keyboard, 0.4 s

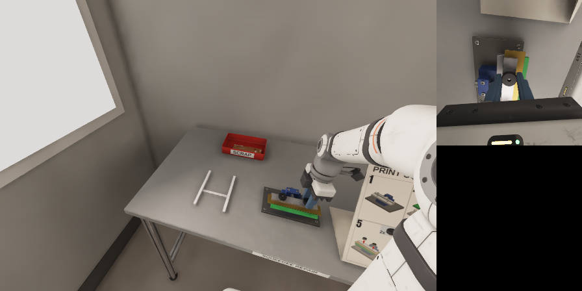R 302 501 356, -1 100 0, -12 0 -99, 26. Camera 590, 0 60 80, 100 0 0

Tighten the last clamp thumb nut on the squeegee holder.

> e52 x7
